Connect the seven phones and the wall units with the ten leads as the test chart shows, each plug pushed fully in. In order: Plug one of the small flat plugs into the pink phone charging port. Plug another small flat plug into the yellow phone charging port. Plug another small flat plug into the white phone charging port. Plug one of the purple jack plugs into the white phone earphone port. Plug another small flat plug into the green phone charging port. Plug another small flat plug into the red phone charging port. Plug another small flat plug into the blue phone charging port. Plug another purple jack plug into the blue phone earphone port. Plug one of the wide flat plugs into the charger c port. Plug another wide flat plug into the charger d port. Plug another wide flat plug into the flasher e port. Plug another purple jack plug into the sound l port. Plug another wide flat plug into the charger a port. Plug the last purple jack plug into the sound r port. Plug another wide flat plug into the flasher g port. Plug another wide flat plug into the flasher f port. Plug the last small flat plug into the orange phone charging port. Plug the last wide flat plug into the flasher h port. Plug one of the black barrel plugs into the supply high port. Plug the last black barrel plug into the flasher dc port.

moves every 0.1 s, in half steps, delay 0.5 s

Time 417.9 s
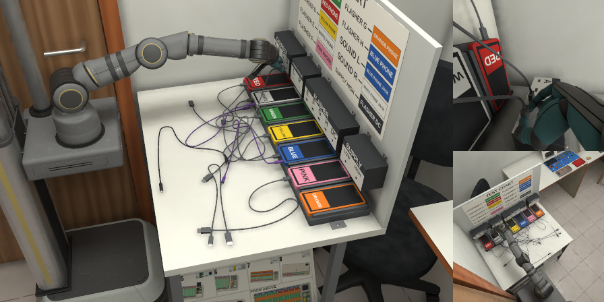C541 R546707598564575518483492598005t516527590i515550591m506538552e446668556

R509502496
R512502497502502495500i505480485
R514502496502502495500
R516502497501502493500
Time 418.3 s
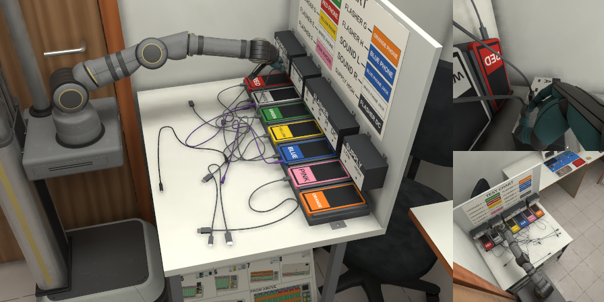C541 R546707598564575518483492598004t516527590i515550591m506538552e446668556

Rt501521487i504480487
hold
R512504497501502497500
hold
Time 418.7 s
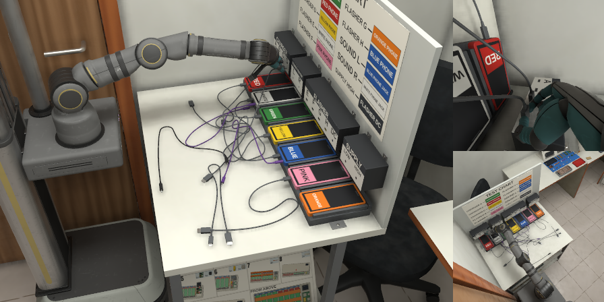C541 R546707598566573519482491598004t516527590i515550591m506538552e446668556

hold
hold
hold
hold
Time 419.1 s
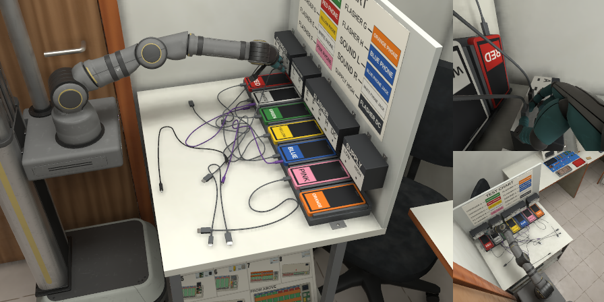C541 R547707599567572519482491598005t516527590i516551591m506538552e445668556

hold
R513504494
R513506494501502497500
R515506494
R515506496
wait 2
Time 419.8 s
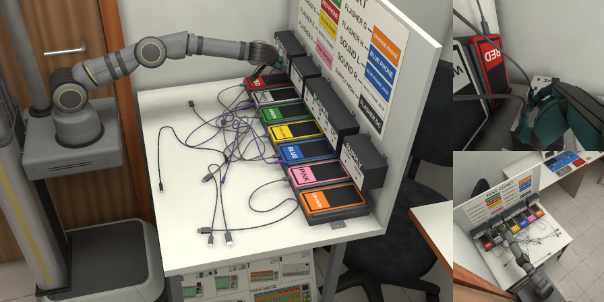C541 R547707599568571519482491598005t516527590i516551591m506538552e445667556

hold
hold
hold
hold
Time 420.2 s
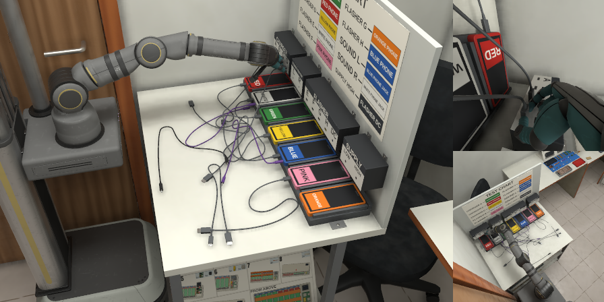C541 R548707599569570519482491598005t516527590i516551591m506538552e446668555

R506502498t501512494i502488494
R502500499t500500499i500499500
R500500500500500500500t500499500i500501500
Rt499498500i498502500
R494500496t499498501i499502500
R484502494t499497500i499503500
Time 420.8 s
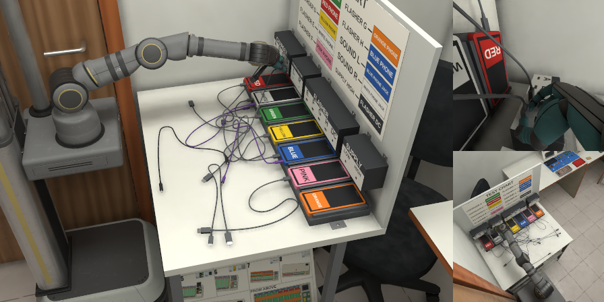C541 R548707599569570519482491598005t517527590i517551592m506538552e446668555

R473504492t499496500i499505500m500499504
R466502493i498504500m500500505
R471484493t499499500m500500505
R481466495m500500505
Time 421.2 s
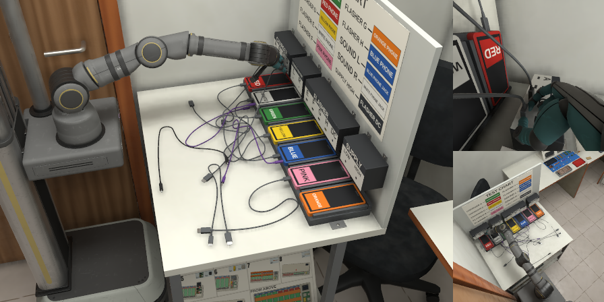C541 R548707599569570519482491598008t516525590i516553592m506538552e445666556

R492466497m500500504
Rm500499504
hold
hold
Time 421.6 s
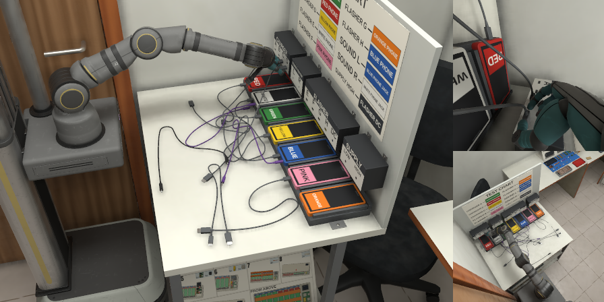C541 R544707598569570519482491598013t515521590i515557592m506537556e442660557

hold
hold
hold
hold
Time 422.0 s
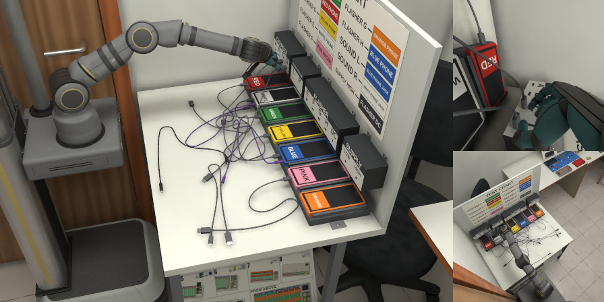C541 R542703597569570519482491598013t515522590i514558592m506536562e440656558

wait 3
R479482492
R459468481497500503500
R442464451495498513500
R437474420490494526500
R443490394487492536500
R449504382483492542500
R451516380484492544500
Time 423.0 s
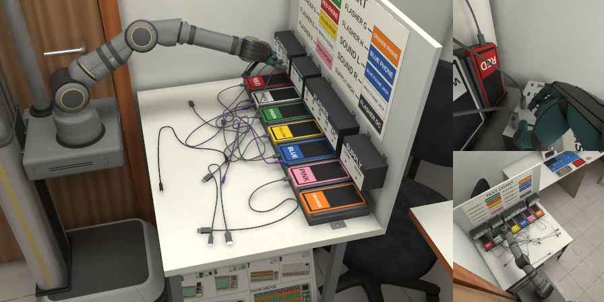C541 R539701596569570519482491598013t515522590i514558592m506536562e437652558

R449520381484492544500
R442522386485492541500
R437524388485494537500
R428526394486494534500
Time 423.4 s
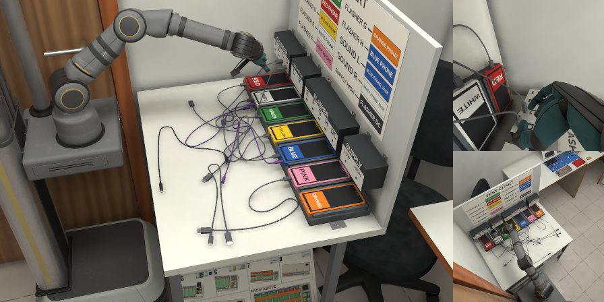C541 R530698583558580517480494598013t515522590i514558592m506536562e434646555

R424526400486494534500
R434524417489494531500
R447518438491494524500
R468512461494496516500
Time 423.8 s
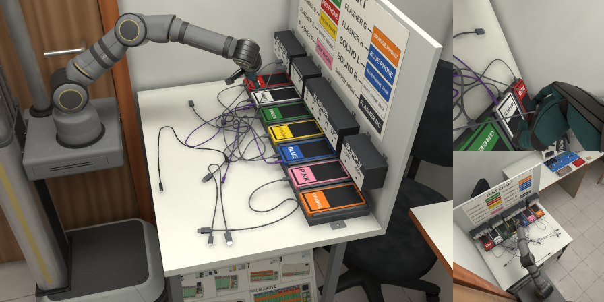C541 R520702563536593511477497597013t515522590i514558592m506536562e436647550

hold
hold
hold
hold
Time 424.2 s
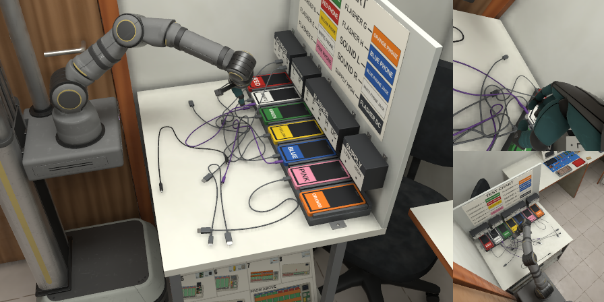C541 R506706546517598505473500596013t515522590i514558592m506536562e436645545

hold
hold
hold
hold
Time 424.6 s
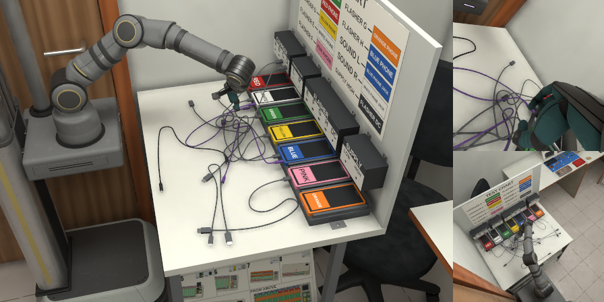C541 R504707544513599504472500596013t515522590i514558592m506536562e436646545

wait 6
R499502498501514502500t500501500i500499500
R497504499500528504500i500499499
R495506498499546507500t500504499i501496498m500500499
R495506498499556509500t500502500i500498500m500501500
R492508497500564511500t500502499i500497499m500500499
R492506497500566511500t500500501i500499501m500500501
R492506497502566510500t499500500i500499500
R492506497502566510500t500504499i501496499m500500498
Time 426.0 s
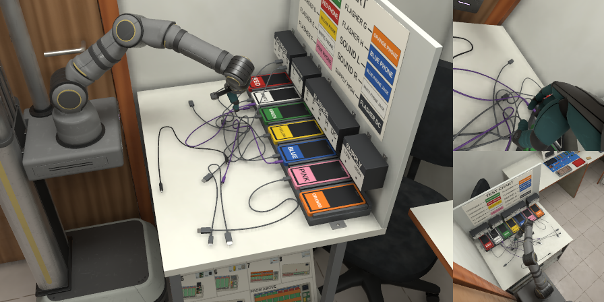C541 R504708544512599502482500598012t515522590i514557591m506536562e434644546

R491506495504566509500t500500499i500499500m499500500
R491508495506566508500t501503499i501497499m500500499
R491508493506566508500t500499501i499501501m500500501
R491510495507564510500
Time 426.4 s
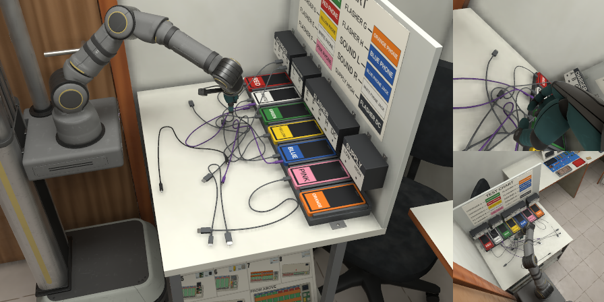C541 R502709543506600499520500598008t515525590i515554591m506536562e429638549

R491512495508564508500
R491516495509566507500
R491520495509566505500
R491524495509566505500
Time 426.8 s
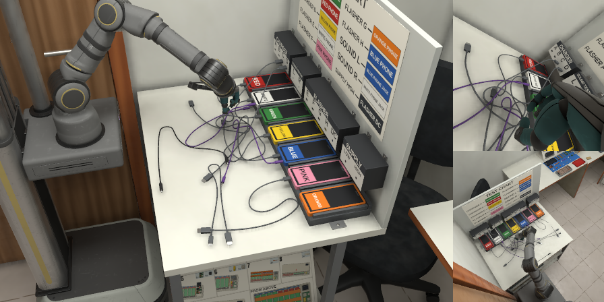C541 R501710543501600500553500585005t515526589i515552591m505536562e424635550

R491534495509562505500
R493544494508556503500
R494558496505538502500
R497564497
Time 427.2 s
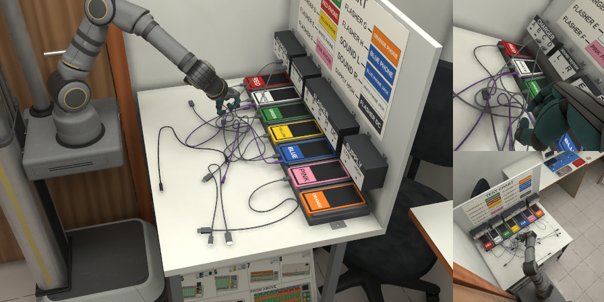C541 R499712542497600505581500558006t515526590i515553591m505536562e418631552

R497548497
hold
hold
hold
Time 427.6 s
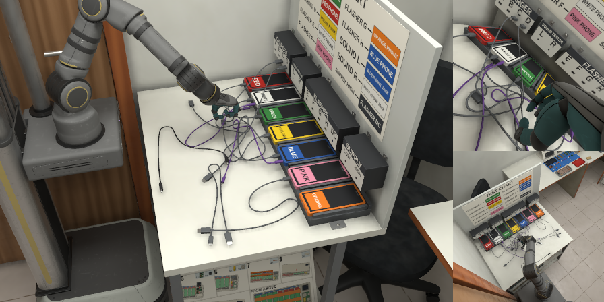C541 R498718541497599512597500523007t514525590i515553592m505536562e414630554

R502500499
hold
hold
hold
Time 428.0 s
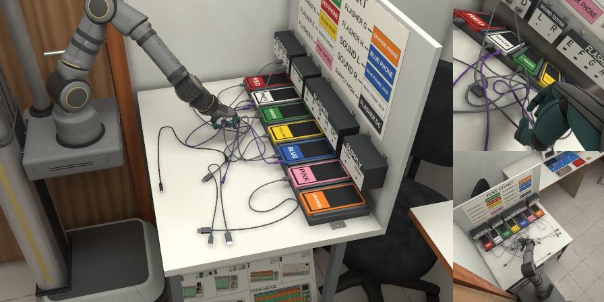C541 R497726541498599513599500515007t514525590i515553592m505536562e418632555

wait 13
R497518503500502500500
R496536506502504499500
R494546507500506500500
R496540506500506500500
R498528505e513514514
R499520503
hold
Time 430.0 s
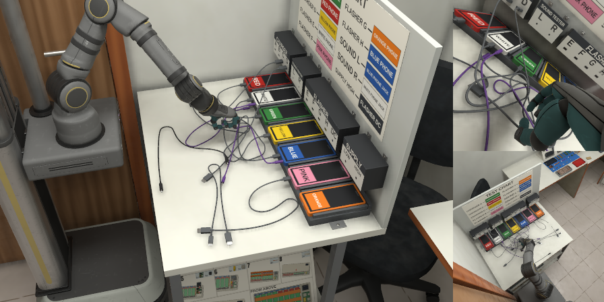C541 R497728541498599513599500515007t514525590i515553592m505536562e419633555

hold
hold
hold
hold
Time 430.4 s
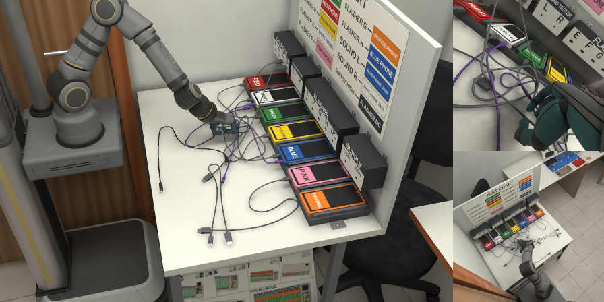C541 R496735543498599514599500512007t514525590i515553592m505536562e421635557

hold
Rt500503500i500497500
Rt500505500i500495500
Ri501495500
Rt500503500i501495500
Rt500502500i501495500
Rt500502500i500495500
Rt500503500i500495499
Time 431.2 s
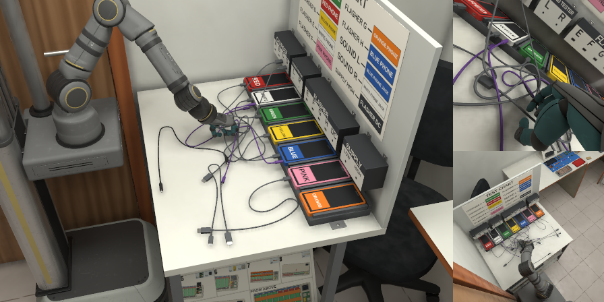C541 R496736543499599514599500512004t514527590i515551592m505536562e422636558

Rt500504500i501495499
Rt500505499i501495498
Rt500501499i500498499
Rt501505497i501494496m500500499
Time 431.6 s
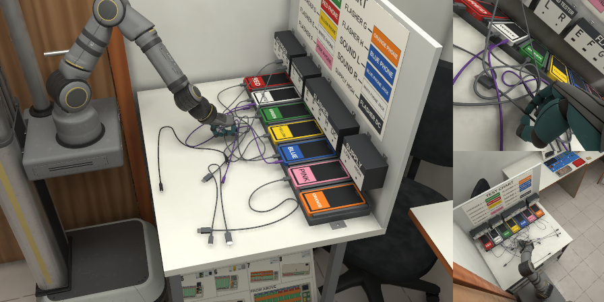C541 R496736543499599514599500512000t515530590i516546592m505536562e422636558

Rt501509495i502491494m500500497
Rt501511494i502490493
Rm500500497
R499498498m500500497
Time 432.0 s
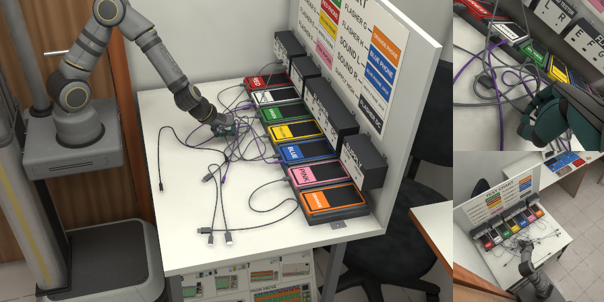C541 R496736543499599514599500512000t515532592i516544593m505536562e422636558

R500496489
R499492478m500500497
R501490471
R500488470m500500497
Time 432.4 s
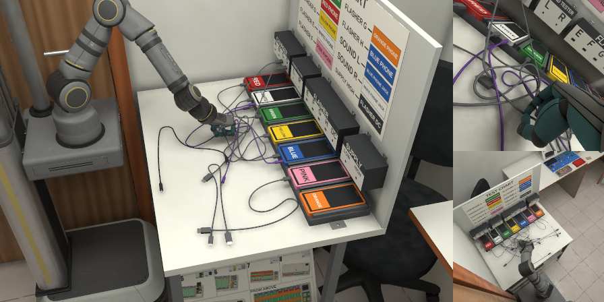C541 R496736543499599514599500512000t515534590i516541591m506536559e422636558

R501488471
R501488471m500501498
R502488469
R502488469m500501499
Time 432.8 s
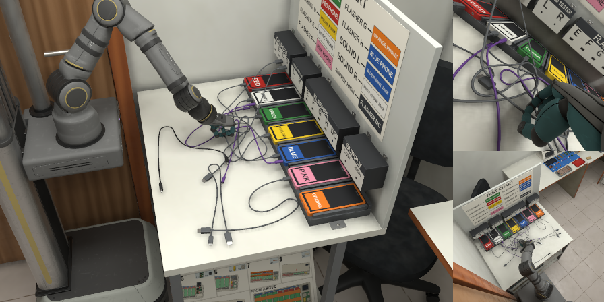C541 R496735541499599514599500512000t515534590i517541591m506536556e422635557

R502488469
R501488471
R500492480
hold
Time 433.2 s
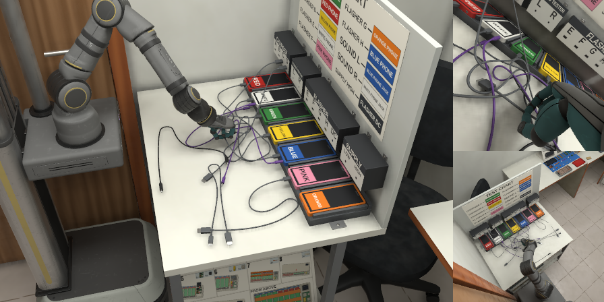C541 R496733535499599514599500512000t515534590i517541591m506537553e422635554

hold
hold
hold
hold
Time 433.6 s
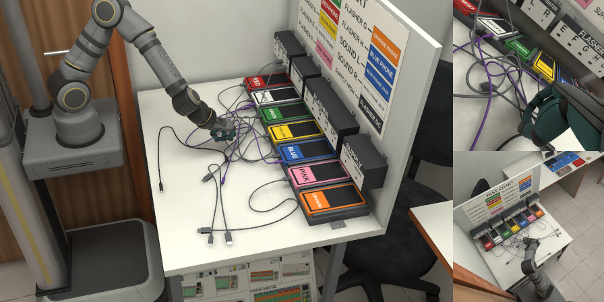C541 R496731530498599514599500512000t515534590i517541591m506538553e422635553

R500498500
R500492500497500499500
R501484502493500499500
R499476503488500498500
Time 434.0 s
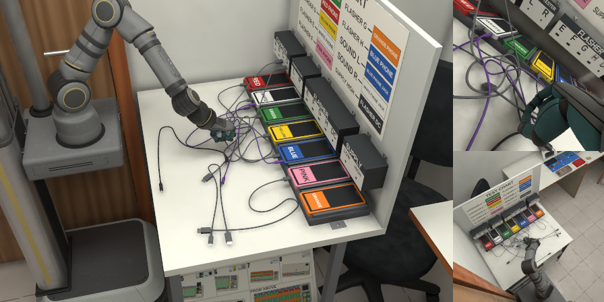C541 R496731530498599514599500512000t515534590i517541591m506538553e423635553

R500468504484500498500
R500464504482500499500
R500464504482500499500
R500464504482500499500
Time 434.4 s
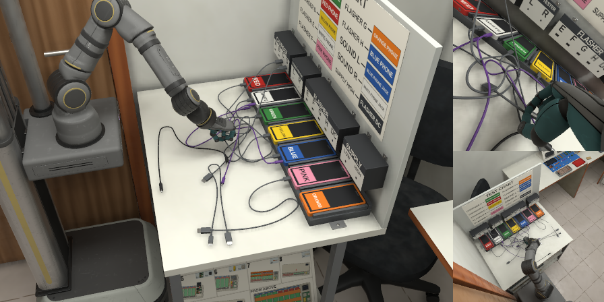C541 R496729530499599512599500512000t515534590i517541591m506538553e421634553

R501464506481500497500
R500464504481500497500
R500464504483500496500
R502470504486500497500
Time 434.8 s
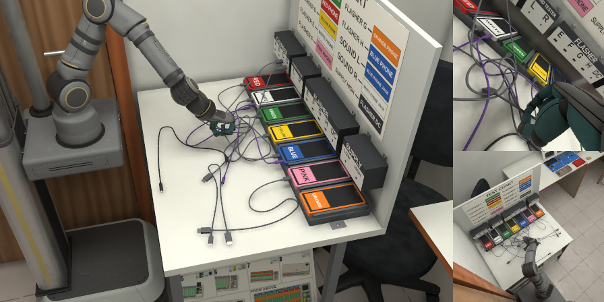C541 R496724530500600502599500512000t515534590i517541591m506538553e415630554

R502476504488500498500
R501486502
hold
hold
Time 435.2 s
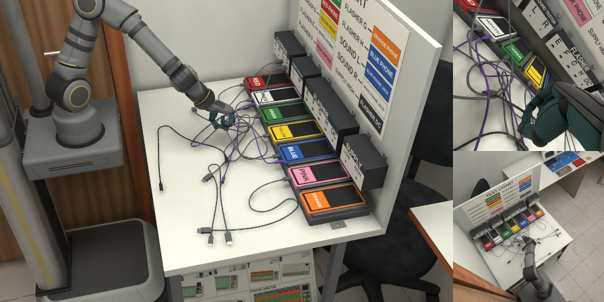C541 R496718531501600491599500512000t515534590i517541591m506538553e409628555

hold
hold
hold
hold
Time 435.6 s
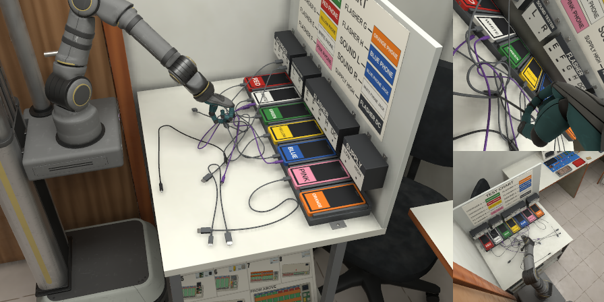C541 R496714531502599486599500512000t515534590i517541591m506538553e407628557

hold
hold
hold
hold
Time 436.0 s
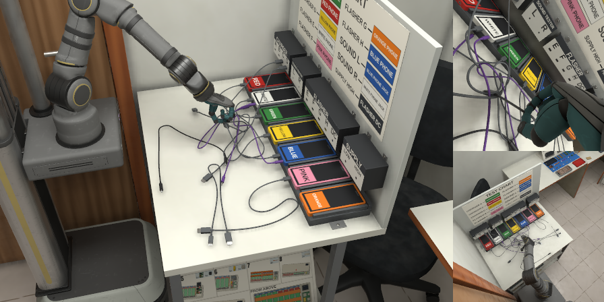C541 R496714531502599486599500512000t515534590i517541591m506538553e407628557

hold
hold
hold
hold
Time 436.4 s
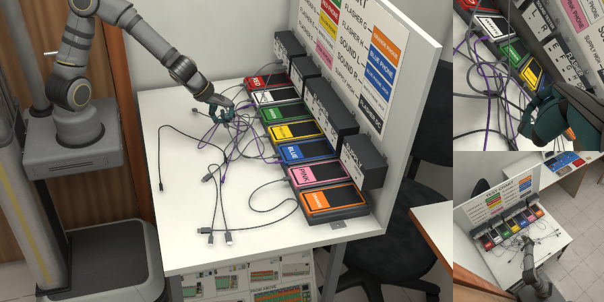C541 R496714531502599486599500512000t515534590i517541591m506538553e407628557

hold
hold
hold
hold
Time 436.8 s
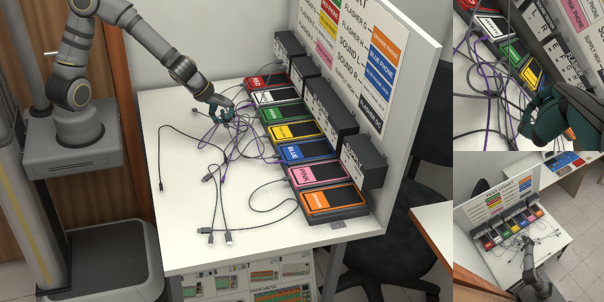C541 R496714531502599486599500512000t515534590i517541591m506538553e407628557

hold
hold
hold
hold
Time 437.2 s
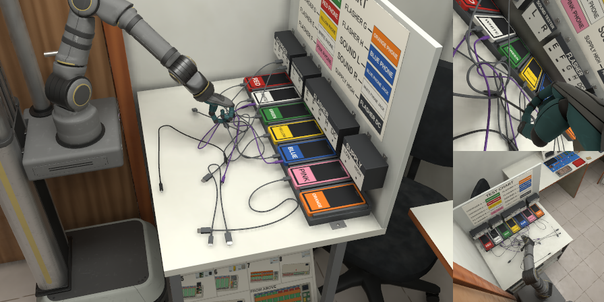C541 R496714531502599486599500512000t515534590i517541591m506538553e407628557

hold
hold
hold
hold
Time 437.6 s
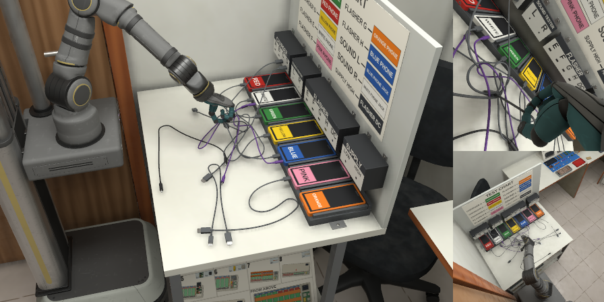C541 R496714531502599486599500512000t515534590i517541591m506538553e407628557

hold
hold
hold
hold
